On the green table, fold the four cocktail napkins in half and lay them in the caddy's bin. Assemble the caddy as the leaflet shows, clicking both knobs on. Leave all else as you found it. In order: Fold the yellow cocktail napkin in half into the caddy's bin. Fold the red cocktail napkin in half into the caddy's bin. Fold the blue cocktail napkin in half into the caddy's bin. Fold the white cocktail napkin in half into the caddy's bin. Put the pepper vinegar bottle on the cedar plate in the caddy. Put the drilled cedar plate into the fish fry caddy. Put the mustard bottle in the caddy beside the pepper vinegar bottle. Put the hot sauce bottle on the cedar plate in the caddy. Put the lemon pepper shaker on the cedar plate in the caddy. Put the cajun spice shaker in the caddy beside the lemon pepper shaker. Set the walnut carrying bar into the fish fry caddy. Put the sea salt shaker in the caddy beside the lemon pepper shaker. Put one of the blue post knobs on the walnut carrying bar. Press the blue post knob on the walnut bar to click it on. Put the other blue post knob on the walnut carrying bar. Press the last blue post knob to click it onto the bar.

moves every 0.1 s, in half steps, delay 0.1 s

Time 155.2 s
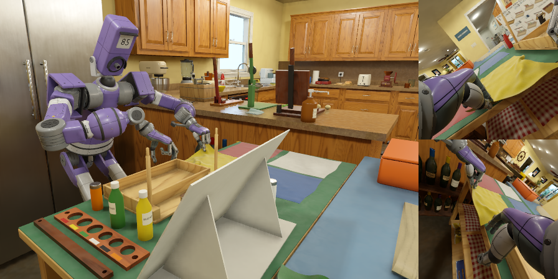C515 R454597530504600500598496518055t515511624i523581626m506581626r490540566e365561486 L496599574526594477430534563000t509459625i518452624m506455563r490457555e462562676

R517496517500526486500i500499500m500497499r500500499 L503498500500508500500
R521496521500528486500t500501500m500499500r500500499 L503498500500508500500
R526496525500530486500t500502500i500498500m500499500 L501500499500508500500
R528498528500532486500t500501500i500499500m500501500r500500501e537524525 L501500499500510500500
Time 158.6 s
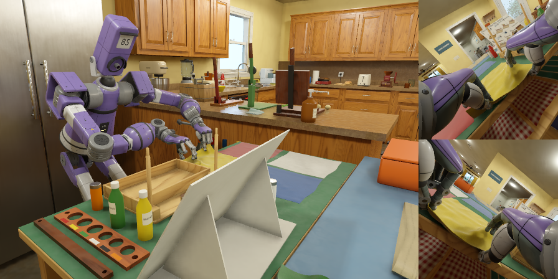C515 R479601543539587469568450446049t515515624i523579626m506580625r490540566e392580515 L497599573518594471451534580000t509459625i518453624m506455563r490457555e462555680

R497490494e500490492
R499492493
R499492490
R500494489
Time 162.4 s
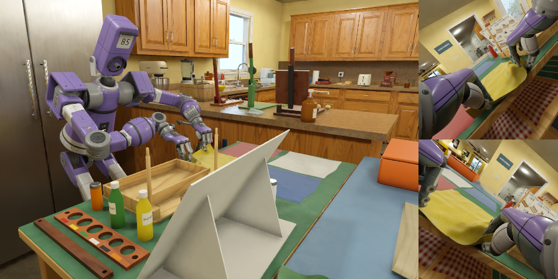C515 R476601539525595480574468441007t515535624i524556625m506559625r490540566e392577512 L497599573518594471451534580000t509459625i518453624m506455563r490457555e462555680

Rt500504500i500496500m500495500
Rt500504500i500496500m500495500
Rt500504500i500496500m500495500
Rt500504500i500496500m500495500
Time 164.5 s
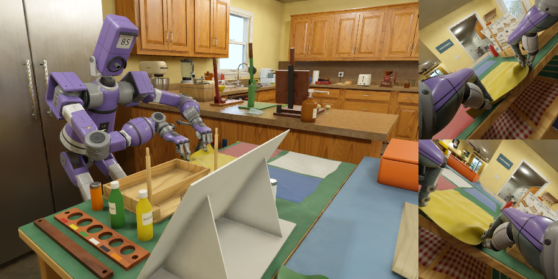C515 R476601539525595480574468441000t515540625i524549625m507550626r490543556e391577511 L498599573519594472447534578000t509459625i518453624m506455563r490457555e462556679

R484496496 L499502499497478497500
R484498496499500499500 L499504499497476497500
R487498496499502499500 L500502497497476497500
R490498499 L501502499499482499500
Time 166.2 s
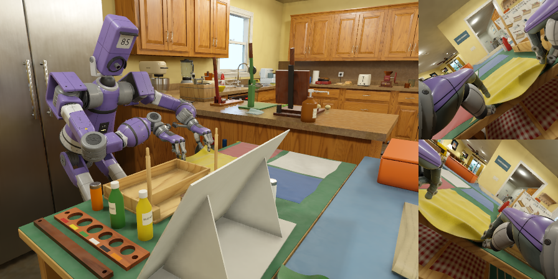C515 R472600538527594479574466441000t515540625i524549625m507550626r490543556e388578509 L498600572527593474433537564010t515471624i515435625m506456574r490459566e462563676

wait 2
L503500503
L506500506500498500500
L507500510500496500500
L509500511500496500500
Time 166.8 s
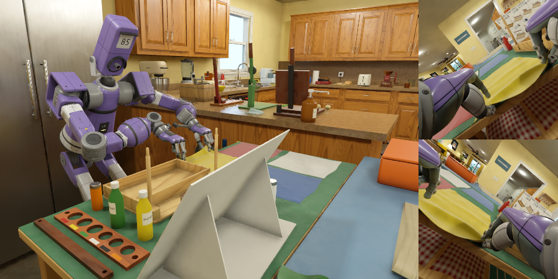C515 R472600538527594479574466441000t515540625i524549625m507550626r490543556e388578509 L499600573527593474432537563010t515471624i515435625m506456574r490459566e462563677

L510500513500496500500
L511502514500494500500
L513502515500494500500
L513500515501494499500
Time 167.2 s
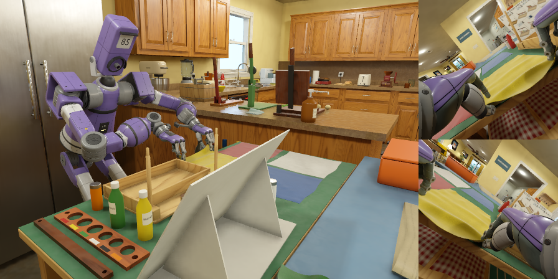C515 R472600538527594479574466441000t515540625i524549625m507550626r490543556e388578509 L501600576528593475430537561010t515471624i515435625m506456574r490459566e461561678

L511500514500494500500
L510500513
L509500508500496500500
L507500507
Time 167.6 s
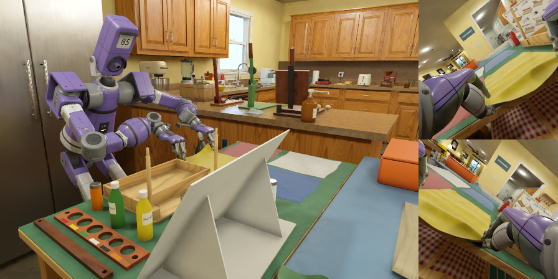C515 R472600538527594479574466441000t515540625i524549625m507550626r490543556e388578509 L503600579529593476428537558010t515471624i515435625m506456574r490459566e461560680

hold
hold
hold
L496500501
L492502506t501495499i501504499m500500499r500500499
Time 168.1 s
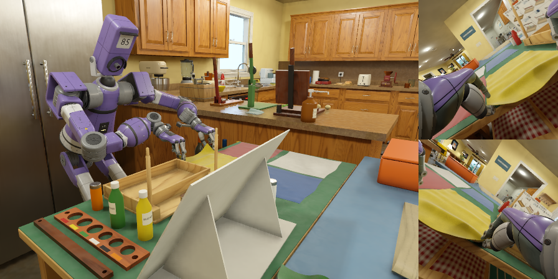C515 R472600538527594479574466441000t515540625i524549625m507550626r490543556e388578509 L504600579529593477428537558010t515471624i515435625m506456574r490459566e461559680

L490502507t500499500i500501500m500501500r500501501
L490502507t500497500i500503500m500500501
Lm500500501r500500501
Lt500499500i499500500
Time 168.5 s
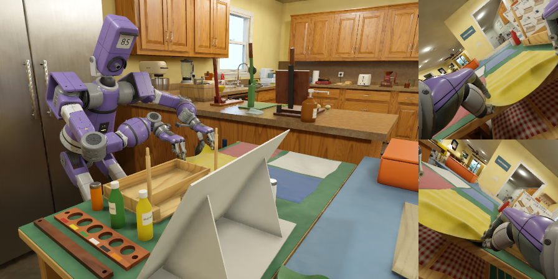C515 R472600538527594479574466441000t515540625i524549625m507550626r490543556e388578509 L502600581529593477428538558006t515468624i516437625m506457574r490460566e460558681

Lt500495499i500504499m500500498r500499498
Lt500501500i500499500m500500499r500500499
Lt500497499i500503499
Lt500498501i500502501m500500501r500500501
Lt500498501i500502501r500500501
Lt500498501i500502501
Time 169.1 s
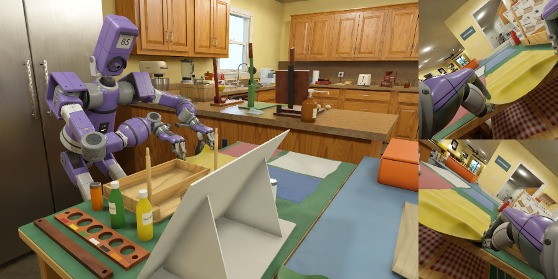C515 R472600538527594479574466441000t515540625i524549625m507550626r490543556e388578509 L502600581529593477428537558001t515464624i516440625m506457574r490460566e460558681

Lt500496500i501505500
Lt500495500i501505500
Lt500495500i501506500
Lt500495500i501505500
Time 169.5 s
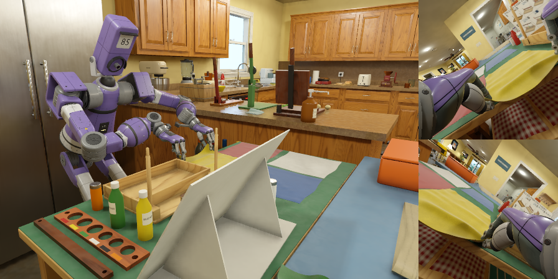C515 R472600538527594479574466441000t515540625i524549625m507550626r490543556e388578509 L502600581529593477428537558000t515460625i516445626m506456574r490460566e460558681

Lt500494500i501506499
Li501507498
Lt500493499i500505499
Lt501493497i501509497m500500499r500500499
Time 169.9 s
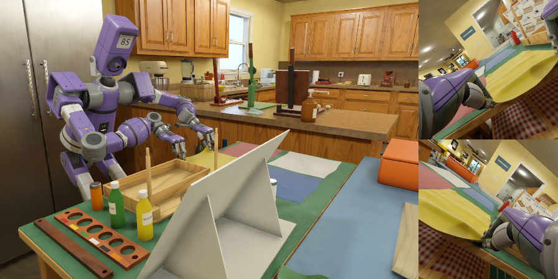C515 R472600538527594479574466441000t515540625i524549625m507550626r490543556e388578509 L502600581529593477428537558000t515460626i517446626m506456574r490460566e460558681

Lt501486496i502514495m500500497r500500497
Lt502483494i503517494
Lt501482494m500500497r500500497
Lm500500497r500500497
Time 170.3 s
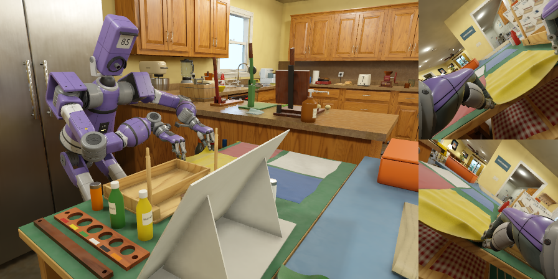C515 R472600538527594479574466441000t515540625i524549625m507550626r490543556e388578509 L502600581529593477428537558000t516460626i519449626m506456571r490460563e460558681

Lm500500497
Lm500500497r500500497
Lm500500497r500499497
Lm500500497
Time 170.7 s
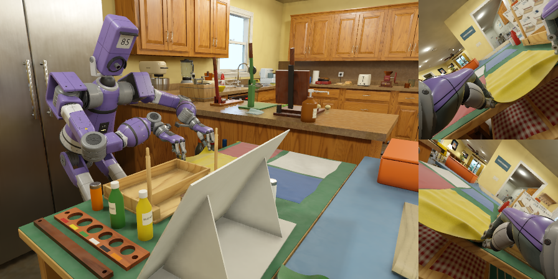C515 R472600538527594479574466441000t515540625i524549625m507550626r490543556e388578509 L502600581529593477428537558000t517460626i520449626m507456568r490459560e460558681

Lm500500497r500499497
L500498500m500500497
R503492500 L503492497501500501500m500499498r500499498
R506484497 L504484496m500499498
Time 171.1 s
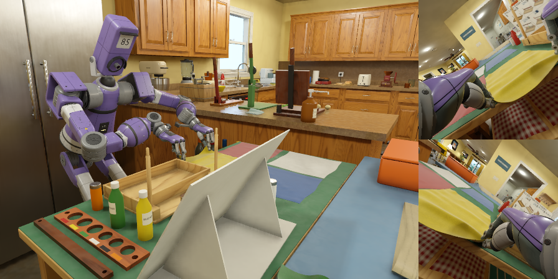C515 R472600538527594479574466441000t515540625i524549625m507550626r490543556e389578509 L502600581529593477428537558000t517460626i520449626m507456564r490458557e460558681

R507476496 L507476493503500503500m500499499r500499499
R508474494 L510470490503498503500
R511468494 L513466487503498503500
R514462491e514476494 L517462486
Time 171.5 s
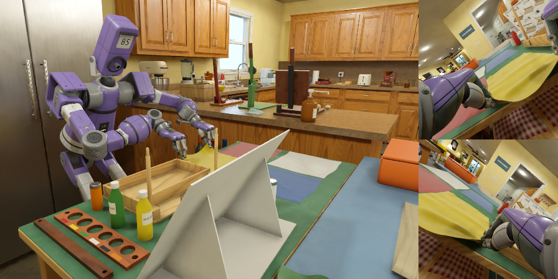C515 R473595537526594479573466441000t515540625i524549625m507550626r490543556e391575509 L504595579528594479426535558000t517460626i520449626m507455563r490457556e462558678

R517458489e516472493 L520458483e517496480
R520454486e517472494 L522454480
R524454484e517472497 L524452479
R524456484 L524454479
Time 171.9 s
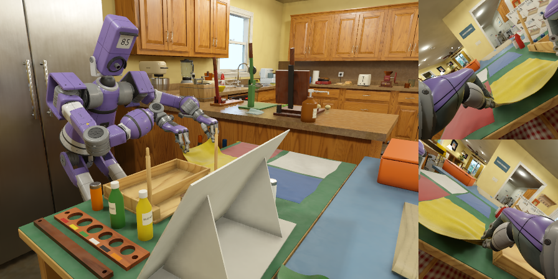C515 R477586535526594479574466441000t515540625i524549625m507550626r490543556e394570508 L508586575527594479426534558000t517460626i520449626m507455563r490457556e466558674

R524458481 L527458479500500500500
R521462481 L525462477
R518470484 L521470481
R517474486 L518474484
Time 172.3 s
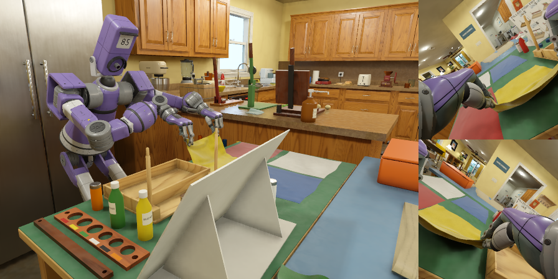C515 R482578531526594479574466441000t515540625i524549625m507550626r490543556e397565508 L513578571527594479426534558000t517460626i520449626m507455563r490457556e469559667

R514480489 L515480487
R513484490 L514484489
L507492493
R503496497
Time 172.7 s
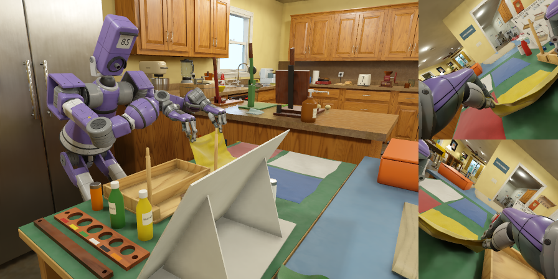C515 R484574529526594479574466441000t515540625i524549625m507550626r490543556e398563508 L516574568527594479426534558000t517460626i520449626m507455563r490457556e471559664

L500498500
hold
hold
hold
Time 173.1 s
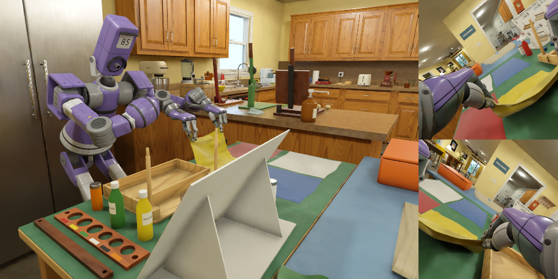C515 R485574529527594479574466441000t515540625i524549625m507550626r490543556e398563508 L516573568527594479426534558000t517460626i520449626m507455563r490457556e471559663

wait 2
R506492497499500499500 L506492497
R511482494499500496500 L513482496499500499500
R514476491499500496500 L516476493497500497500
R511474491497500497500 L516474493496500496500
R511472491497500497500 L513472493
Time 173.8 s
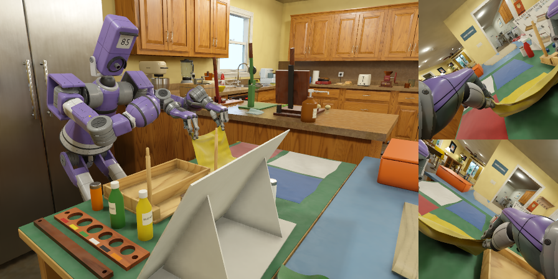C515 R487570527528593478573464442000t515540625i524549625m507550626r490543556e399560508 L518570567528593478427536558000t517460626i520449626m507455563r490457556e472559661

R511472491496500496500 L514472494499500496500
R513470490496500496500e504478496 L514470491497500494500
R513468490497500494500 L513468490496500496500
R511466489497500494500 L513466490496500496500
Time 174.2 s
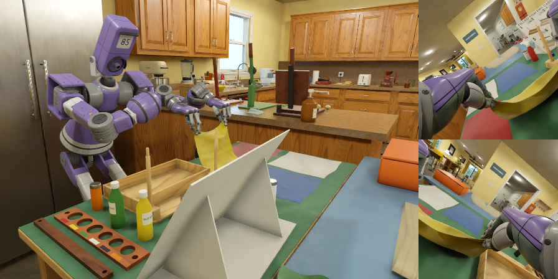C515 R489564525531592475572460443000t515540625i524549625m507550626r490543556e400556508 L521564565531592476428539557000t517460626i520449626m507455563r490457556e473558659

R510464487496500496500 L513464490496500496500
R510460487496500496500 L510462490496500496500
R508458489496500493500 L508458489496500493500
R508454489496500493500 L508454491496500493500
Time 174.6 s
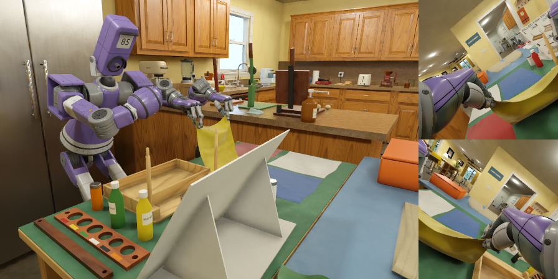C515 R492556523534590473570457444000t515540625i524549625m507550626r490543556e401553508 L524556563533590473429543556000t517460626i520449626m507455563r490457556e475556655

R506450489494500494500 L507450490496500493500
R503442489493500493500e501468493 L503444489494500494500
R497438489494500492500e500466492 L497438489493500493500
R490430487494500492500e497464489 L491428489494500492500
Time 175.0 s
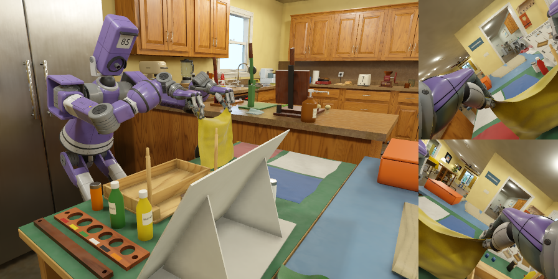C515 R493545520538587469568451446000t515540625i524549625m507550626r490543556e402547507 L525545561538588470431548554000t517460626i520449626m507455563r490457556e477554651

R486428486494500492500e496466487 L484428485494500492500e511472477
R480434480493500490500 L480434480493500490500
R477446478494500492500 L477446478493500490500
R472466472494500494500 L473466473
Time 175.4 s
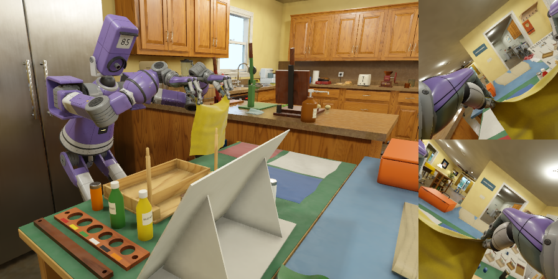C515 R490531517544583466565444448000t515540625i524549625m507550626r490543556e400541504 L522531557543583466435555552000t517460626i520449626m507455563r490457556e479549646

R469484469 L470482468497500497500
R463494461 L463494461
R457494455 L456494454
R447496448e449506458 L447496448
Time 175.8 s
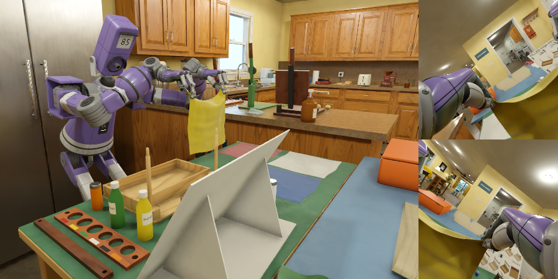C515 R483527510545582464564442449000t515540625i524549625m507550626r490543556e393542497 L515527550545582464436557551000t517460626i520449626m507455563r490457556e480549638

R442496442e440506455 L442496442
R436496440e436508457 L436496440
R435498438e430510459 L435496438
R436498440 L436498440
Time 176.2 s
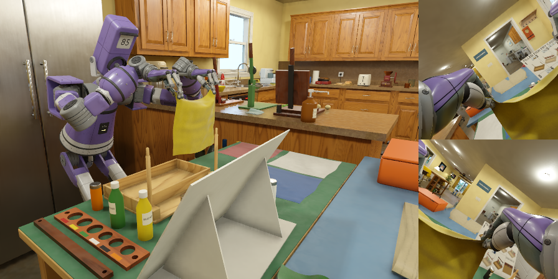C515 R470527498545582464564442449000t515540625i524549625m507550626r490543556e380544489 L503526538545582464436557551000t517460626i520449626m507455563r490457556e480547624

R436498440 L436498440
R440500444 L439500442
R443500447 L443500447e487484439
R444500451 L443500449
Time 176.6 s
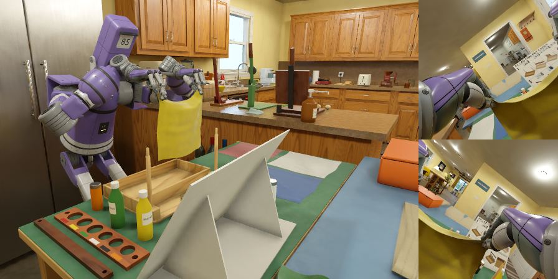C515 R458526486545582464564442449000t515540625i524549625m507550626r490543556e366546483 L490526526545582464436557551000t517460626i520449626m507455563r490457556e477545610

R443502449501500501500 L443500449501500501500
R443502449e429500486 L442502451
R446504449503500503500e428498488 L444504451501500501500
R447504454 L449504455501500501500
